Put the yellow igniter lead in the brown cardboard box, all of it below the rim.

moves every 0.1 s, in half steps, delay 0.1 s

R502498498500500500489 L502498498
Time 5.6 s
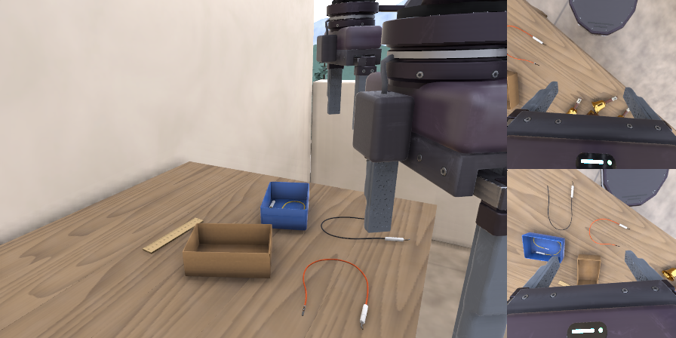C520 R536529379500600500508500400110e603445408 L528538299500600500508500400110e567426243

R499508508500496500500e496494496
R493522522500488500468e495484488
R487538541500478500500e487488491
R478552556500470502460e476500502
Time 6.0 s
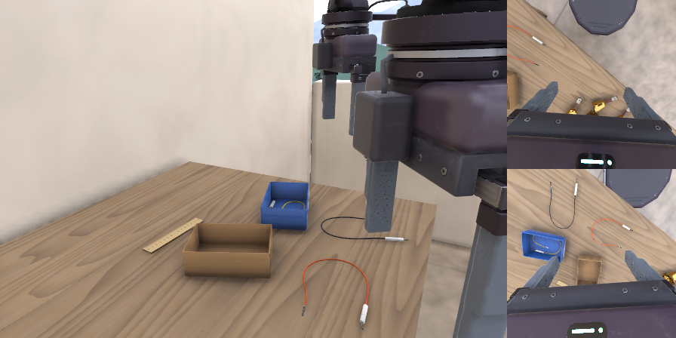C520 R534533384501600500517500401097e602443406 L528538299500600500508500400110e567426243

R474562564500466502460
R474566568500464502460
R475564570502464502466
R474564568502464502461
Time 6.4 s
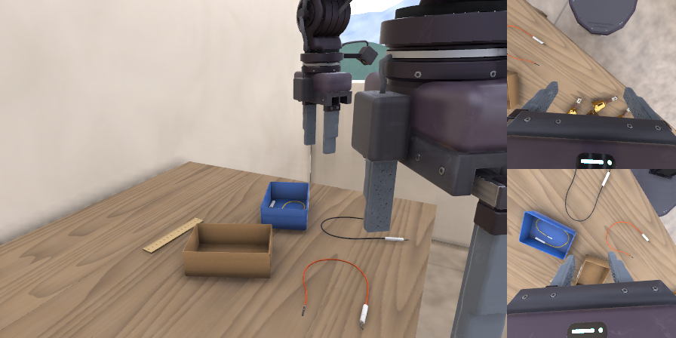C520 R528548399500600500543499410040e595446409 L528538299500600500508500400110e567426243

R476564564502466502500
R478566558500466502500
R481568549500474500500e455534511
R486572537e457540511
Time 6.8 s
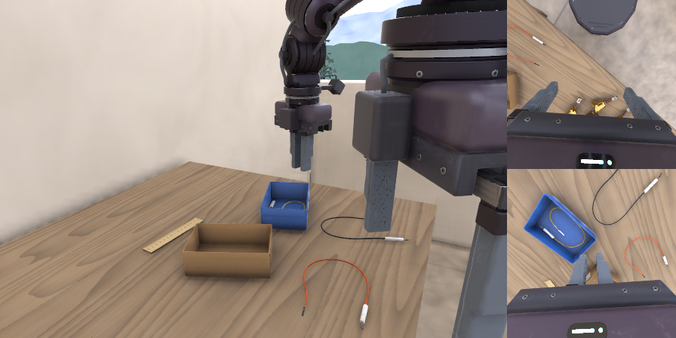C520 R523561411500600499562499421015e589451411 L528538299500600500508500400110e567426243

R490564525502498502500
R495550514
R498530506
R502510502
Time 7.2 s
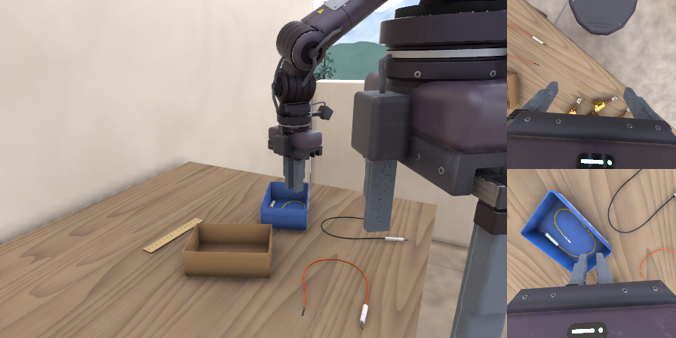C520 R521574416500600500564500423015e582459413 L528538299500600500508500400110e567426243

hold
hold
R502498498
hold
R502502498
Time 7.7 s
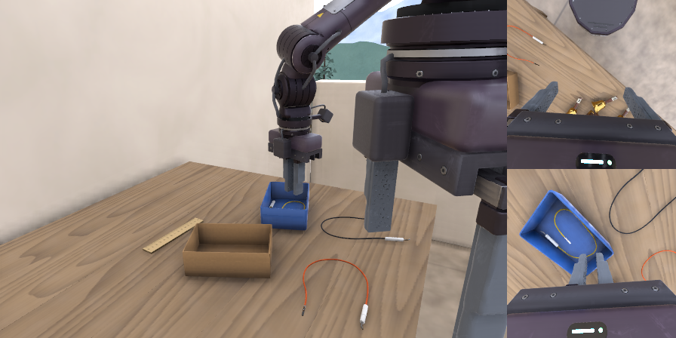C520 R520575416500600500564500423015e582460414 L528538299500600500508500400110e567426243

R504518496
R504536496500498500500
R502550494
R502550494
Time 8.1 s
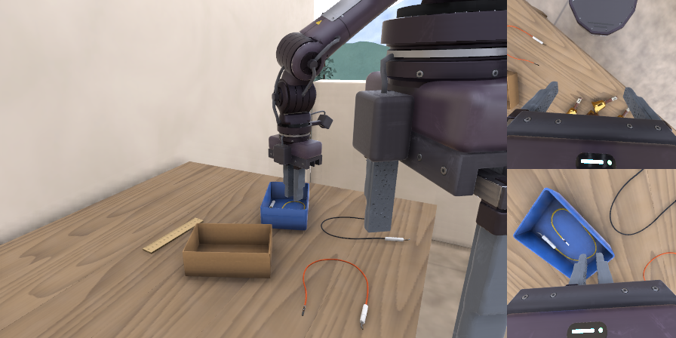C520 R520581416500600500564500423015e579465415 L528538299500600500508500400110e567426243

R504538494
R504526494
R505518492
R508514493
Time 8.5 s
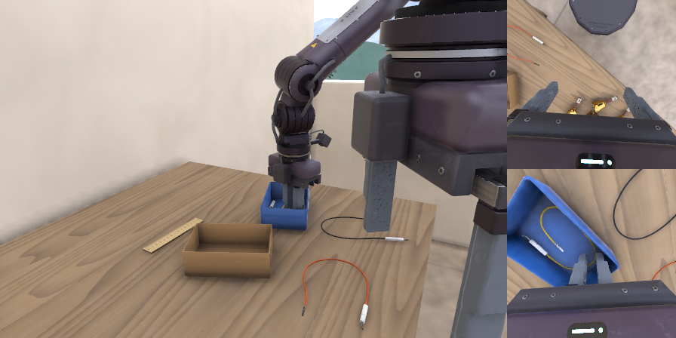C520 R520590415500600500564500423015e577470416 L528538299500600500508500400110e567426243

R506512496
R504510498
hold
hold
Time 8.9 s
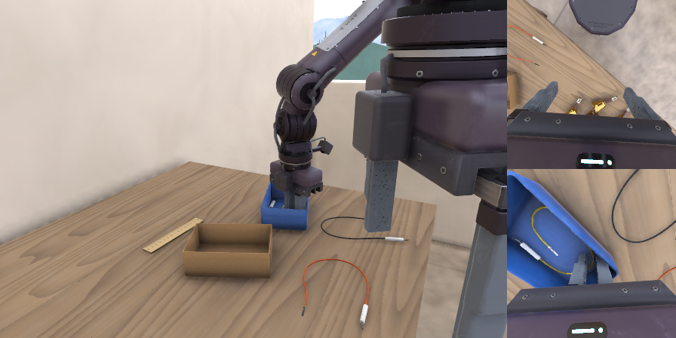C520 R521592414500600500564500423015e576471416 L528538299500600500508500400110e567426243

R502496498500500500497
hold
R504498500
R504498500500500500496
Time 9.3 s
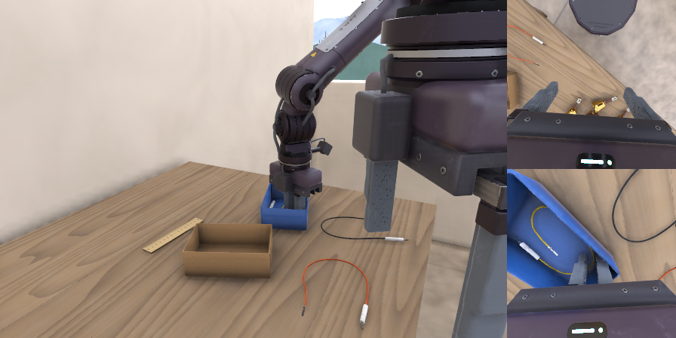C520 R521592414500600500564500423015e576471416 L528538299500600500508500400110e567426243

R502498500500500500497
R502496498
R504496498500500502497
hold
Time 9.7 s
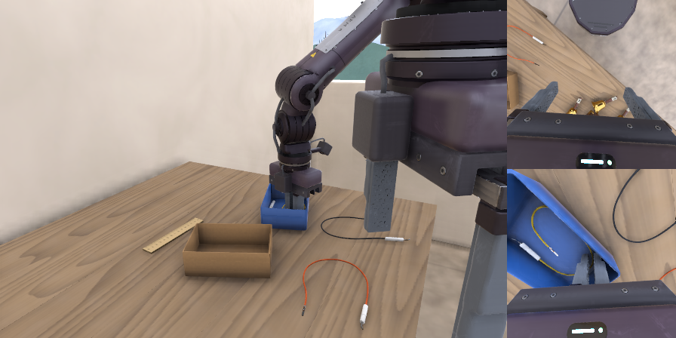C520 R521593414500600500564500423008e576472416 L528538299500600500508500400110e567426243

R504498500500500500500
hold
R502496498
hold
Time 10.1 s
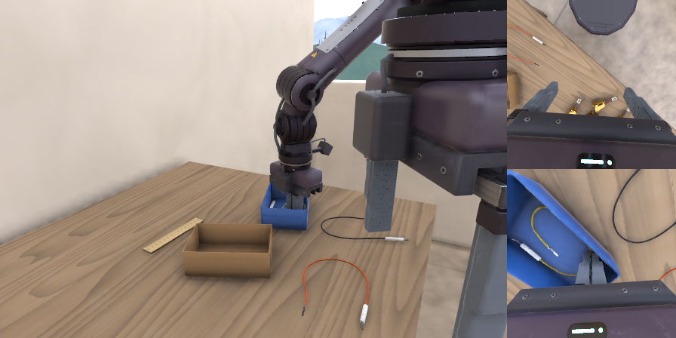C520 R521593414500600500564500423002e576472416 L528538299500600500508500400110e567426243

hold
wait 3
R506496498
R506494498
hold
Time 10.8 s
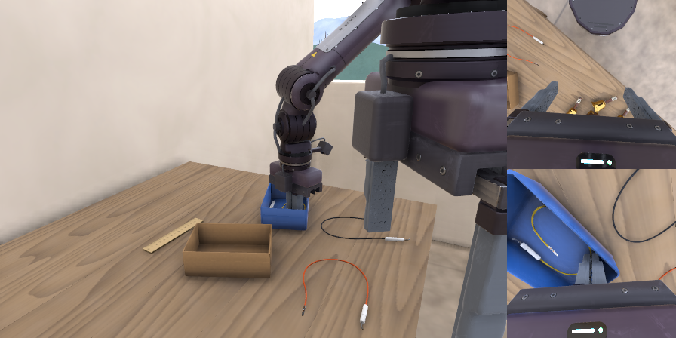C520 R521592414500600500564500423002e577471416 L528538299500600500508500400110e567426243

hold
hold
R502476502e500484496
R502450504
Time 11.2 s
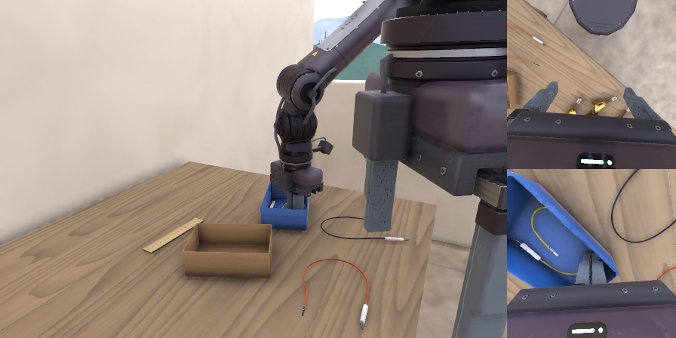C520 R521590414500600500564500423002e577470416 L528538299500600500508500400110e567426243

R500424506
R503406510500498500500
R501396510500494500500
R501394510500490500500e518434475
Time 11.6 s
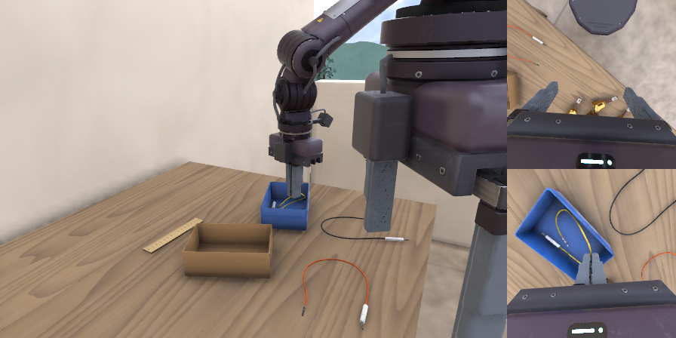C520 R521571416499600500566500425002e583459413 L528538299500600500508500400110e567426243

R501394510500488498500
R501392508500488498500
R498394506500488500500
R492398503500486500500
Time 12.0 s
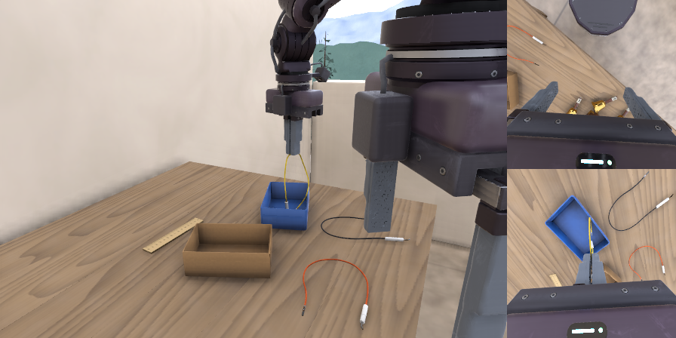C520 R520551418500600500572500430002e587448409 L528538299500600500508500400110e567426243

R473416484500480500500
R453442461500474500500
R436472442500470498500
R423490433500468500500
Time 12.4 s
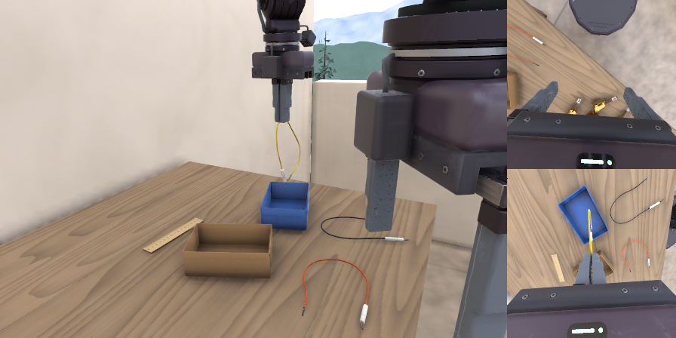C520 R512535414500600500582500443002e586440402 L528538299500600500508500400110e567426243

R421498429500468500500e426506475 L502500498
R425496427500468500500e426516479
R425496427500466502500e426520475
R425498429500466502500e424526471
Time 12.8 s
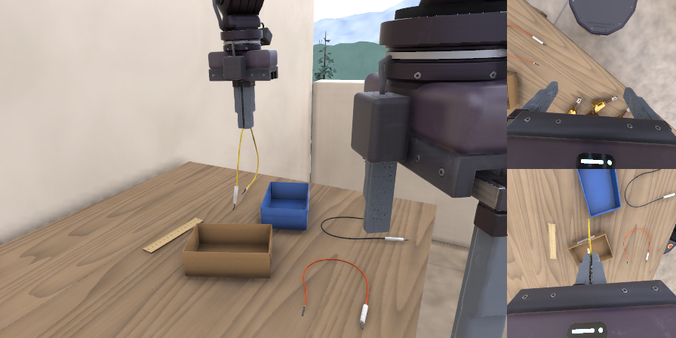C520 R492535396501600500595499469002e566441395 L528538299500600500508500400110e567426243

R429498433500470502500e426530469
R436498438500474502500e433526464
R451498453500478502500e448522467
R468498468500486500500e462518476
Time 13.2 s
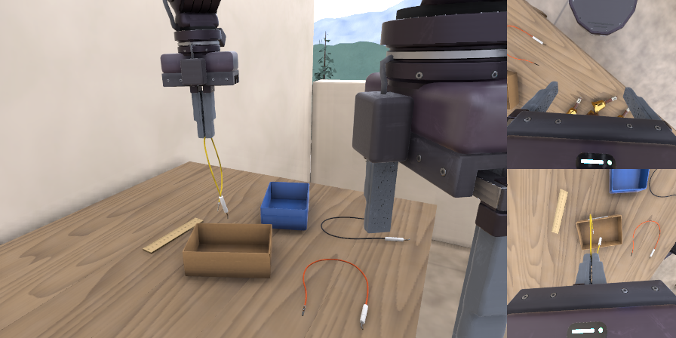C520 R479535384500600500599500487002e555445389 L528538299500600500508500400110e567426243

R487498483500494500500e477512487
hold
hold
R504496500500500502500
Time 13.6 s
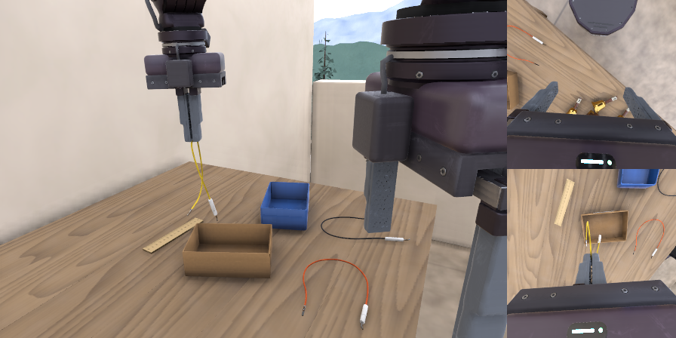C520 R476535381500600500600500492002e551447387 L528538299500600500508500400110e567426243

hold
R502498498
hold
hold
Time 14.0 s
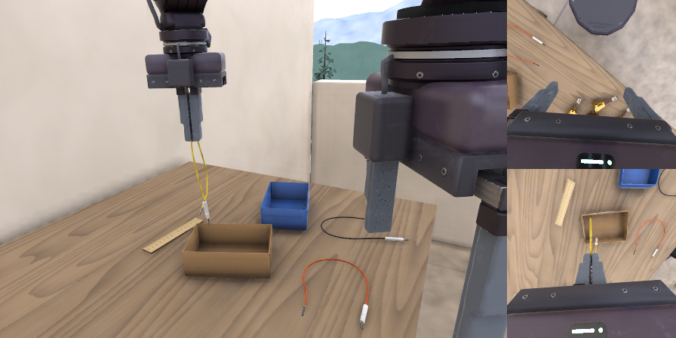C520 R476535381500600500600500492002e551447387 L528538299500600500508500400110e567426243

hold
hold
hold
hold
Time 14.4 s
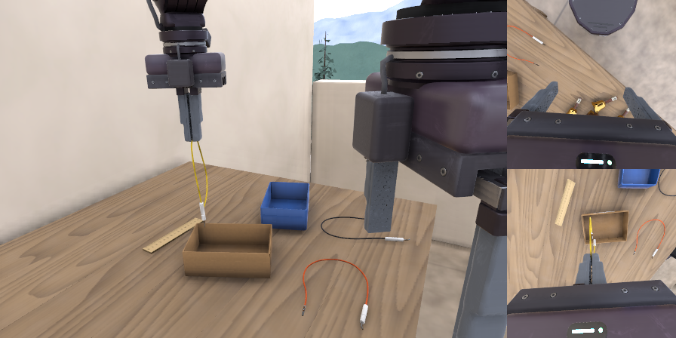C520 R476535381500600500600500492002e551447387 L528538299500600500508500400110e567426243

hold
hold
hold
hold
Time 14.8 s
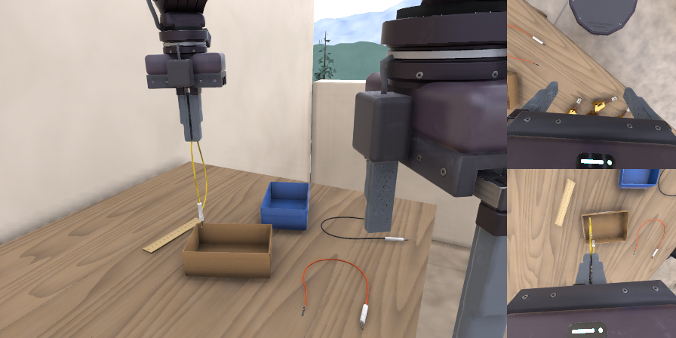C520 R476535381500600500600500492002e551447387 L528538299500600500508500400110e567426243

hold
hold
R504520498
R504542498
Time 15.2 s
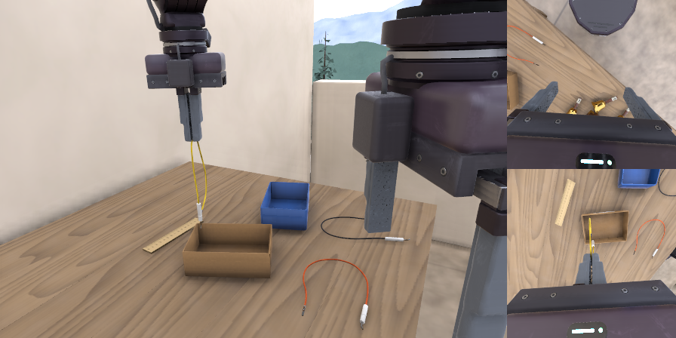C520 R476537381500600500600500492002e551448387 L528538299500600500508500400110e567426243

R502558498
R502562500
R504564500
R508562497500498500500
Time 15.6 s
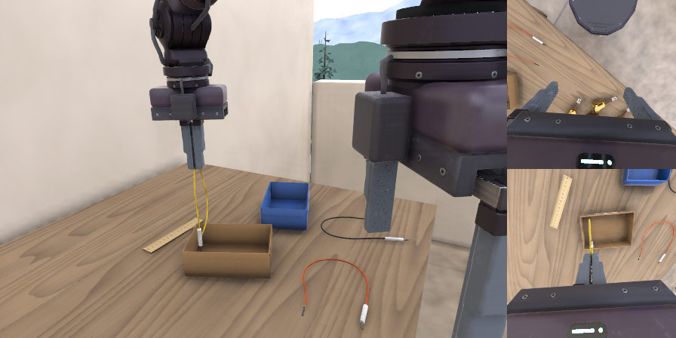C520 R476549381500600500600500492002e549452389 L528538299500600500508500400110e567426243

R528550500500488500500
R550538505500478500500
R565530510500472502500
R569530509500470502500
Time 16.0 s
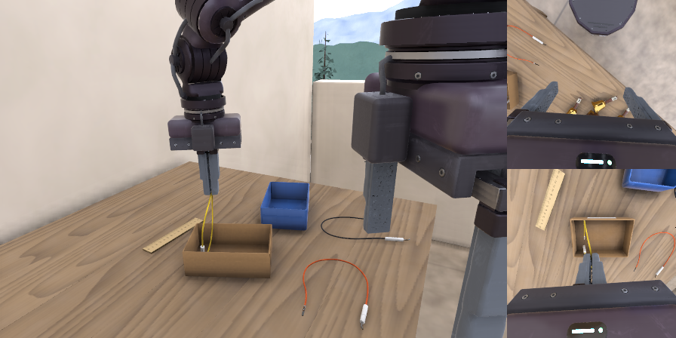C520 R483560382501600500600499503002e550456393 L528538299500600500508500400110e567426243

R565538510500468500500
R555546510500468500500
R543556509500468500500
R533560508500468500500
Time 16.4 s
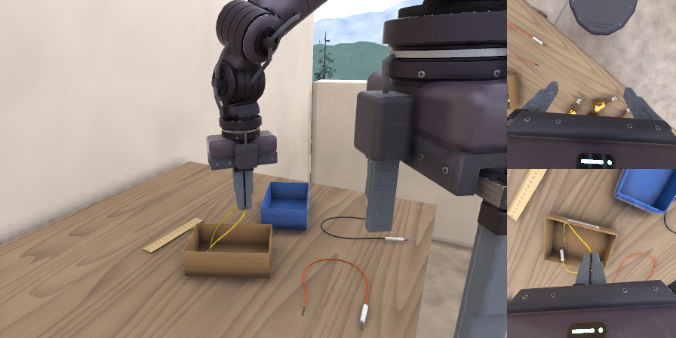C520 R497571385500600500595500530002e558459401 L528538299500600500508500400110e567426243

R522562505500470500500
R512560501500474500500
R506552500500480500500
R502542500500484500500
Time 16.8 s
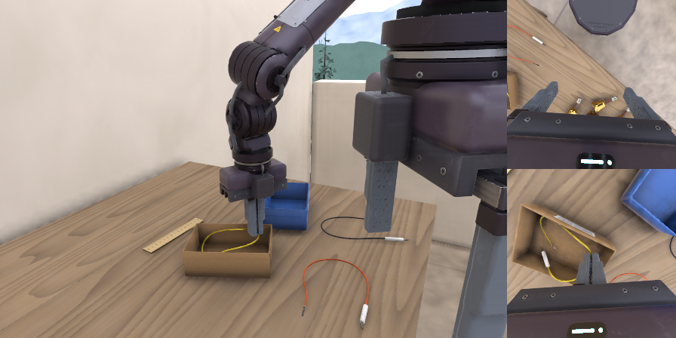C520 R500583386501600500588500547002e555462401 L528538299500600500508500400110e567426243

R500534500
R502528498500498502500
R502514498
R502502500
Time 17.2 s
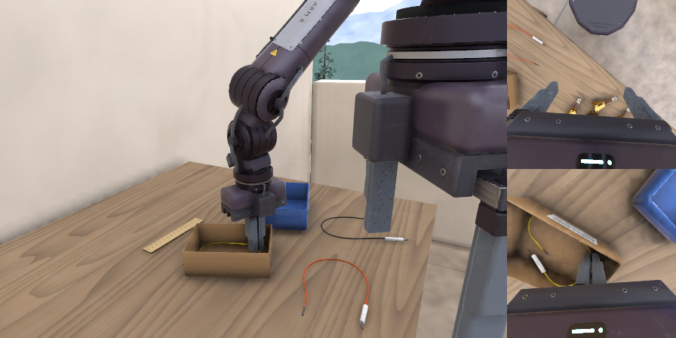C520 R499591386500600500585500552002e551467400 L528538299500600500508500400110e567426243

hold
hold
hold
hold
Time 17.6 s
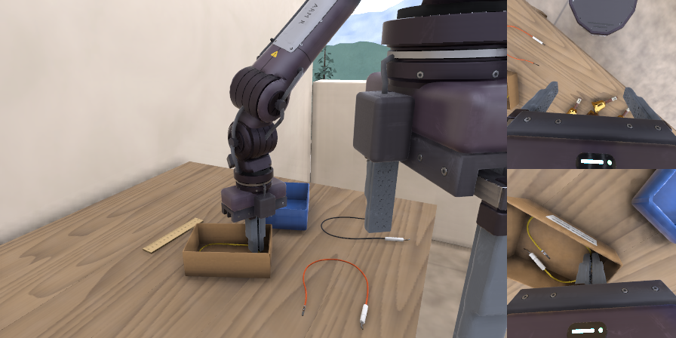C520 R499591386500600500585500552002e551467400 L528538299500600500508500400110e567426243

hold
R502498498500500500512
hold
hold
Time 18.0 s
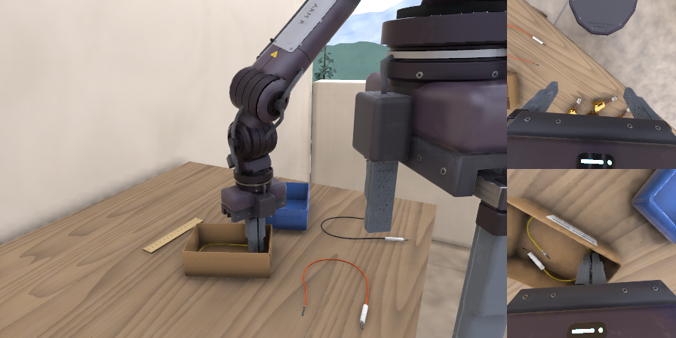C520 R499591386500600500585500552002e551467400 L528538299500600500508500400110e567426243

hold
hold
hold
R504494498
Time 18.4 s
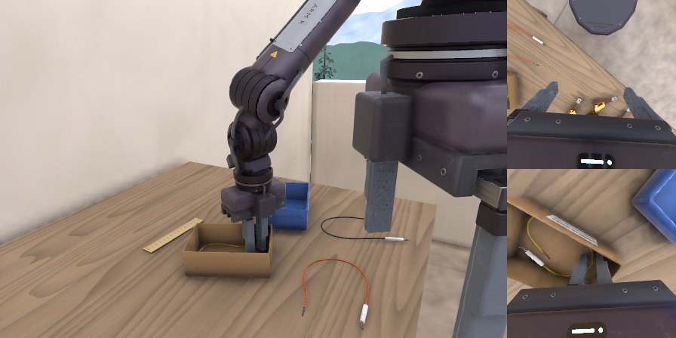C520 R499591386500600500585500552014e551467400 L528538299500600500508500400110e567426243

R502476498
R500454498
R498430496
R500414498
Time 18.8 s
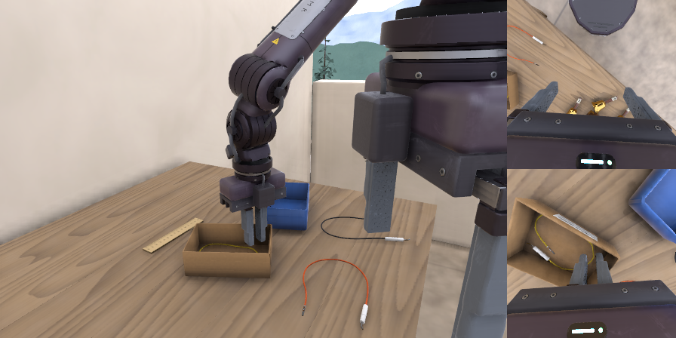C520 R499582386500600500585500552014e555462401 L528538299500600500508500400110e567426243

R502408498e532466506
R504412500
R506430500
R506450500
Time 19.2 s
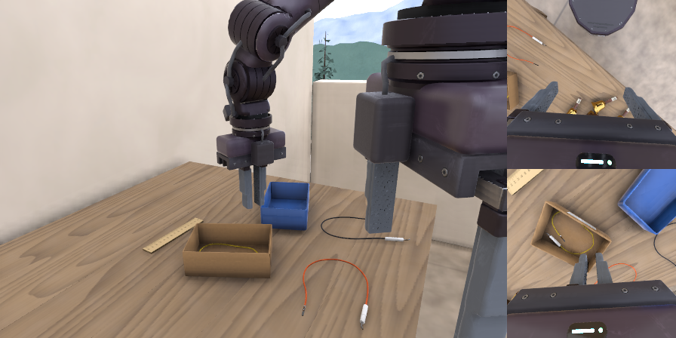C520 R499564386500600499585501552014e563455402 L528538299500600500508500400110e567426243

R504476500
R502492500
hold
hold
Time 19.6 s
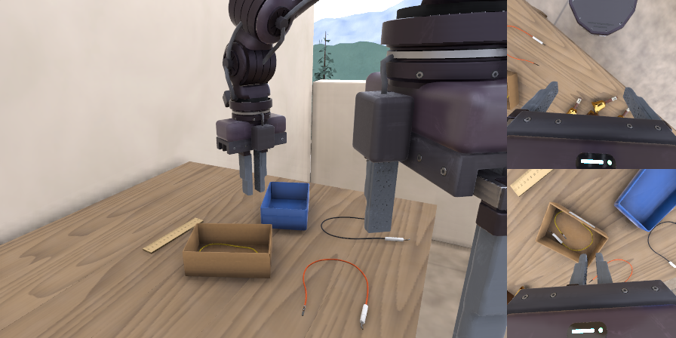C520 R499561386500600500585500552014e564453402 L528538299500600500508500400110e567426243

hold
hold
hold
hold
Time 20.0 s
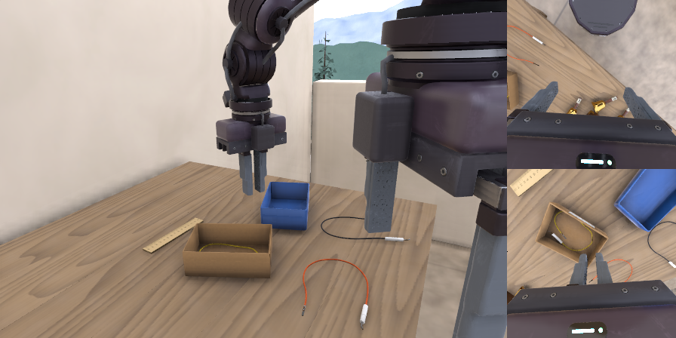C520 R499561386500600500585500552014e564453402 L528538299500600500508500400110e567426243

hold
hold
hold
hold
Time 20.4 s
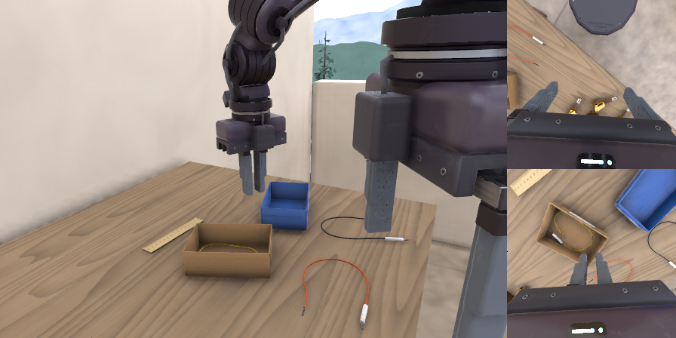C520 R499561386500600500585500552014e564453402 L528538299500600500508500400110e567426243

done
